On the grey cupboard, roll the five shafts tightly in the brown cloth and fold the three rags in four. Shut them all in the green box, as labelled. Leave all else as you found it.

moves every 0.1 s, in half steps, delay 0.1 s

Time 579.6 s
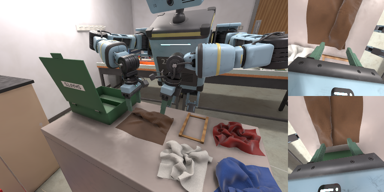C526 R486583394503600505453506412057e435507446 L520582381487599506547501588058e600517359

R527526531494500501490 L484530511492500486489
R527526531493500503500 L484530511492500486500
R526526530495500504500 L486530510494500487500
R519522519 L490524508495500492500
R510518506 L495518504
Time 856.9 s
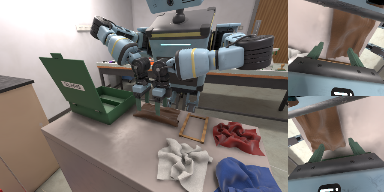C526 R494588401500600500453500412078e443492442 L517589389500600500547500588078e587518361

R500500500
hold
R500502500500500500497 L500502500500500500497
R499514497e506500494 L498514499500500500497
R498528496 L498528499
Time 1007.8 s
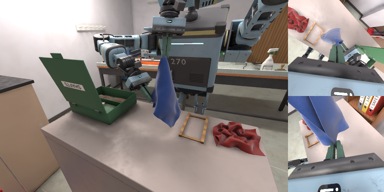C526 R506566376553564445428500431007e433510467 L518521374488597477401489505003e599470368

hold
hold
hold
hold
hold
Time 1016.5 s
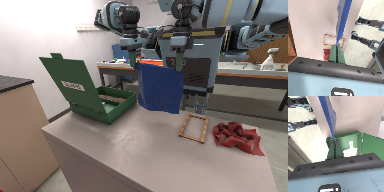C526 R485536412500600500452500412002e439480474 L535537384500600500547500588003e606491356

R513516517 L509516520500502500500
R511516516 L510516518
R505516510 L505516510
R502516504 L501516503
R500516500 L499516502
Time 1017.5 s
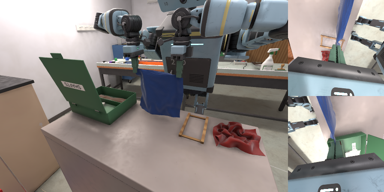C526 R486545413501600500453501412002e437484473 L536546387500600500548500588003e605496354

R488520478 L488520481
R485524474e503504483 L485524474
R485526472 L485526472
R485526472 L485524472
R485524472 L485524472
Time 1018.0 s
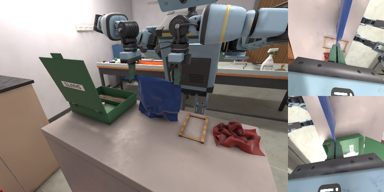C526 R482551407501600500453501412002e438487468 L532552380500600500548500588003e604500354

R485524472 L484524473
R485526472 L485524472
R485526472 L485526472e493510500
R487524475 L485524474e493508500
R488522478 L486522477e490512501
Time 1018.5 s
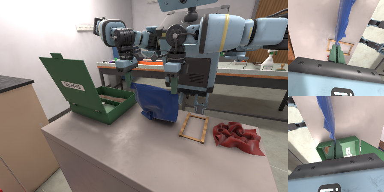C526 R478558399501600500452501412002e438491463 L528559372500600500548500588003e602504353

R488522478 L486522477e490514501
R487522475 L486522477e492508502
R488524478 L488524478e490514501
R489522476 L488522478e490516501
R488524478 L489524476e490516501
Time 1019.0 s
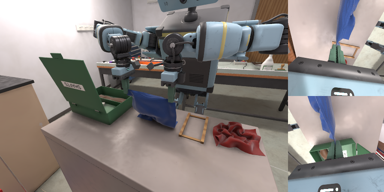C526 R475563393501600500453501412002e439493459 L524564366500600500548500588003e600507354

R486520477 L487520475e489510502
R488524478 L488524478
R488524478 L488522478
R492518483 L490518482
R496512488 L493512489
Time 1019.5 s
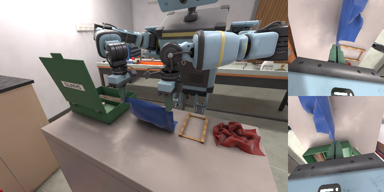C526 R472570387501600500452501412002e440497455 L521571360500600500548500588003e598511354

R496508491 L495508492
R495508492 L495508492
R496506495
hold
L500500500
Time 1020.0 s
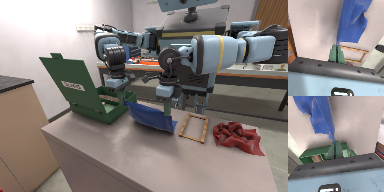C526 R471573384501600500452501412002e441499453 L520573358500600500548500588003e596512355

hold
hold
hold
hold
R501486503502500511500e510478492 L501486503497500498500
R500472504503500521500e519464486 L502474504492500497500e496484502
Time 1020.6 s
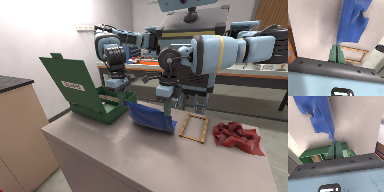C526 R470573385500600501452500412002e441499453 L520573358500600500548500588003e596512355

R502466504502500523500 L504468505489500498500e499476502
R503472507504500524500 L506472506491498499500e497478501
R502464504504500524500 L501464503491498499500e498470503
R501468506503502521500 L502470504492500497500
R499466502501502513500 L501466503494500498500
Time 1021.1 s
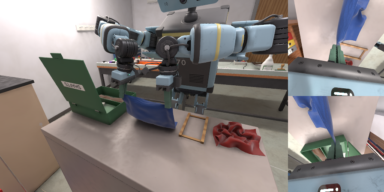C526 R471563386476597504453492412002e447488448 L520563359502599490547508588003e595505355

R499468502 L501468503
R500466500 L500466500
R500466500 L498466499
R500466500 L500466500
R500466500e506480506 L500466500
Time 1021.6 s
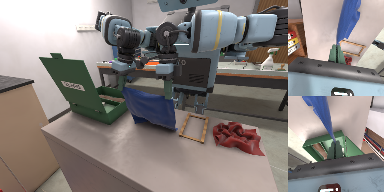C526 R471553386475597504453491412002e448484450 L520554359502599489547508588003e595500356

R500466500 L500466500
R498468499 L500468500
R497472498 L498472496
R496476495 L496476495
R497476493 L496478495
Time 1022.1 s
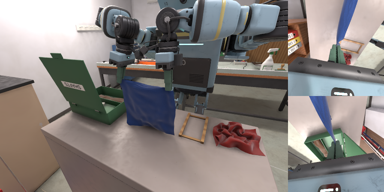C526 R470545386475597504453491412002e449481451 L520546359502599489547508588003e595497357

R497476493 L497478493
R494478494 L497478493
R494480494 L497478493
R496484495 L497484493
R498490496 L498490496
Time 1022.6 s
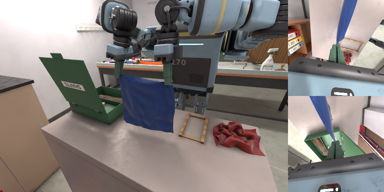C526 R469539384475597504453491412002e450479451 L519540357502599489547508588003e594494358

R498494496 L498494496e498492503
R498494496 L498494496e501492503
R498496499 Le496494502
hold
hold
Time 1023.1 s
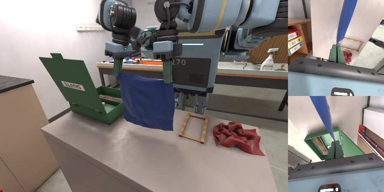C526 R469538384475597504453491412002e450479451 L519539356502599489547508588003e594493359

hold
hold
hold
hold
hold
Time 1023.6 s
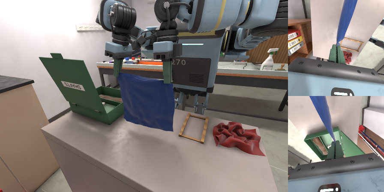C526 R469538384475597504453491412002e450479451 L519539356502599489547508588003e594493359

hold
hold
hold
hold
hold
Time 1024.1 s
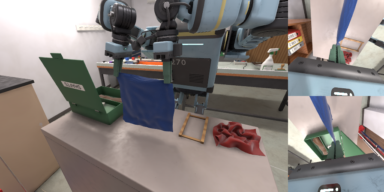C526 R469538384475597504453491412002e450479451 L519539356502599489547508588003e594493359

hold
hold
hold
hold
hold
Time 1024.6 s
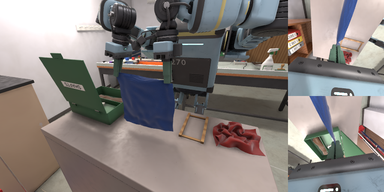C526 R469538384475597504453491412002e450479451 L519539356502599489547508588003e594493359

hold
hold
hold
hold
hold
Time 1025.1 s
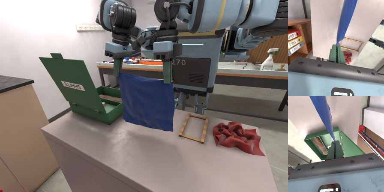C526 R469538384475597504453491412002e450479451 L519539356502599489547508588003e594493359

hold
hold
R499500497 L499504497
R499500494 L497508493
R498500492 L497510493
R498498492 L497510493
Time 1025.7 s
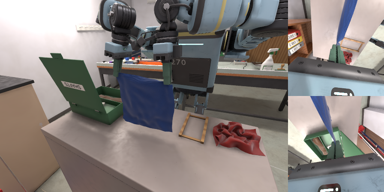C526 R469538383475597504453491412002e450479450 L519540355502599489547508588003e594493359

R497498493 L497512493499502502500
R497500493 L497510493
L498508496
R499502497
R500502500 L500502500
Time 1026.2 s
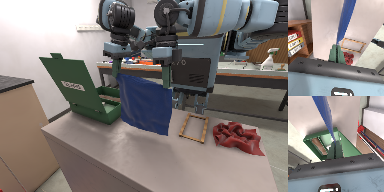C526 R468538381475597504453491412002e451479449 L518543354502599489548509587003e593495358

R500504500 L500502500
Re504492500 L500504500
R499504502 L500504500
R503506507 L504506505
R505510510 L507510511
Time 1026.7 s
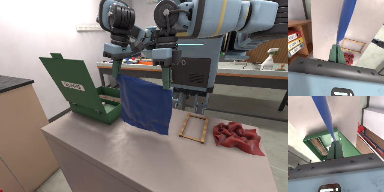C526 R468539382475597504453491412002e451478449 L518544354502599489548509587003e594496358

R506510513 L506512513
R508512514 L508512514
R512514519 L512514519
R513516525 L514516523
R513518527 L515518526
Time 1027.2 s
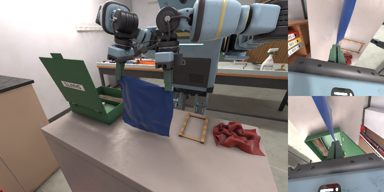C526 R470543386475597504453491412002e450479451 L520547359501599489548509587003e595497357

R515518528 L513518527
R516522527 L515522528
R516526527 L516526527e509502496
R515528528 L516528527
R515526528 L515526528
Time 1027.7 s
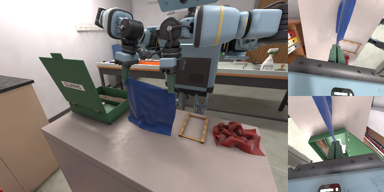C526 R475549393474597504453491412002e447480454 L524553366502599488548509587003e598499356

R515526528 L515526528
R515526528e496502507 L516526527
R515528526 L515528526
R513528525 L513530525
R512528522 L512528522
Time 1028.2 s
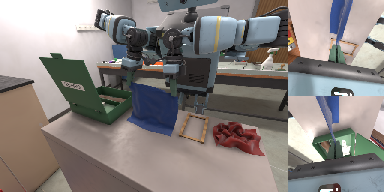C526 R479556401474597504453491412002e445482456 L529561374502599489548509587003e600502354

R512528522 L512528522
R511530524 L512528522
R511530524 L512530522
R512528522 L512530522
R512528522 L514528523
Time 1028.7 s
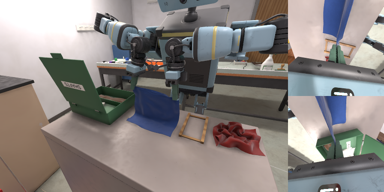C526 R482565408474597504453491412002e444486455 L532570381502599489548509587003e600507354

R514530523e500506496 L512528522e497510501
R512528522 L512528522e497506501
R508520517 L510522518
R507516511 L506516513
R505514510 L505514508
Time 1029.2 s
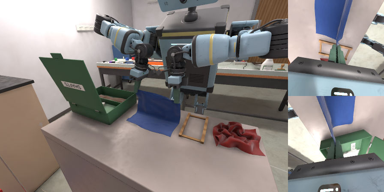C526 R485572413474597504452491412002e444488454 L535576386502599489548509587003e600509354

R505512510 L505512508
R504512509 L505512510
R505512508 L504512509
hold
L502502501
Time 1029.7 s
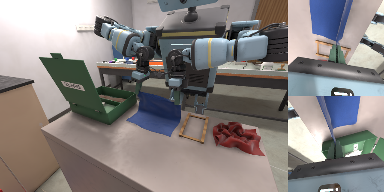C526 R486575415474597504453491412002e443489453 L536579388502599489548509587003e599511354

R500500500
hold
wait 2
R498508499 L498506499
R498514496 L498514496500498500500
R496518495 L496518495
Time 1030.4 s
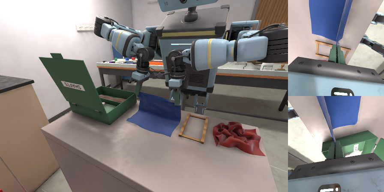C526 R486576415474597504452491412002e443490453 L536580388502599489548509587003e599511354

R497518493 L496516495
R496518491 L495516492501500498500
R495516490 L496516488
R493518489 L494516487
R494518487 L494514487
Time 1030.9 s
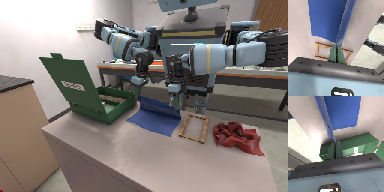C526 R485581413475597504452491412002e443493451 L535585385503599489547508588003e599514354

R494518487 L494514487
R494518487 L494516487
R493518484 L492516486
R492518483 L492516483
R490520482 L490516482
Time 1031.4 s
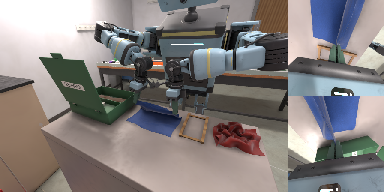C526 R483586408475597504452491413002e444497449 L533590381503599489547508588003e598517354

R490520482500498500500e505504489 L490516482
R490518482e506506490 L490516482e497504501
R492518483 L491516480
R493518481 L490514482499500502500
R490520482 L492516483
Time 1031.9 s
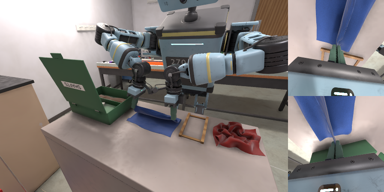C526 R480592403475597504453492412002e445500446 L530594376502599489547508588003e598519354

R490516482 L492514483
R492518483 L492514483
R493518481 L490514482
R491516480 L490512482
R491514485 L492510483
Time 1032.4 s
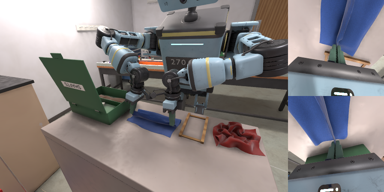C526 R478596398475597504453492412002e446504443 L528598371502599489547509588003e597522355

R493510489 L494508487
R493508489 L493508489
R494510487 L493506489
R494510487 L493506489
R495508490 L495506490
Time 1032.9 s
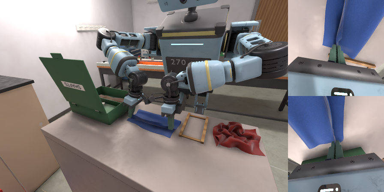C526 R476599394475597504453492412002e447506442 L526600367502599489547509588003e596523355

R497504493 L497504493
hold
hold
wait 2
R497502498500500500510 L498500496500500500508
R496502495500500500513 L495500492500500500517
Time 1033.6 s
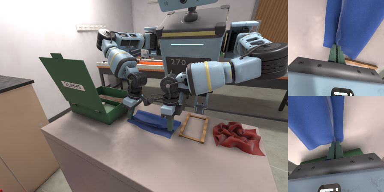C526 R475600394475597504453491412002e447506441 L526601367502599489547509588003e596524355

R497502493 L494500491
R497500493500500500507 L494500491502500501508
R497500493 L495502492
R497500493500500500506 L495502492500500500509
R497502493 L495500492
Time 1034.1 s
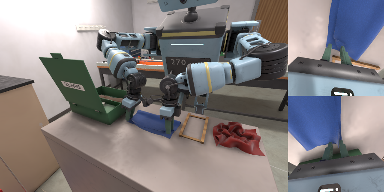C526 R474600392475597504453492412027e448507441 L524601364502599490547508588034e595524355

R496502495500502500503e506494494 L495500492
R497500493e506492494 L493500489
R496498491e501500498 L492500486500502500505
R495502492e501502498 L492502486
R494500494500500500505 L491500485
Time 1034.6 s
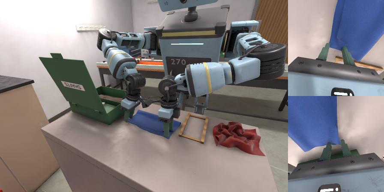C526 R474600390475597505452492413031e448507440 L522601361502599490548508587042e594524356

R495500492 L491500485
R495500492 L492500486500500500504
R497490493 L492490486
R499480494499500502504 L495482490
R499476497 L495478492
